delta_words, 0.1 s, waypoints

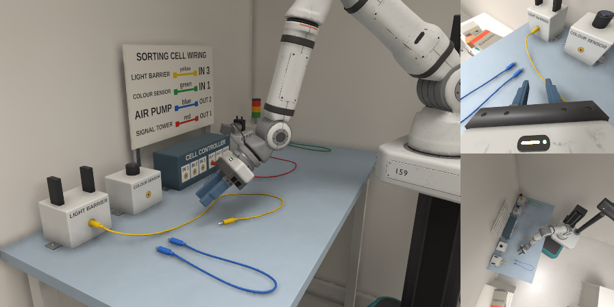R -64 331 752, -74 63 -23, -29 0 96, 34. Base. Camera 406, 0 29 96, 100 1 0

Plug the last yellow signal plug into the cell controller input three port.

R right 47 down 5 away 15 ccw 9 B501500500
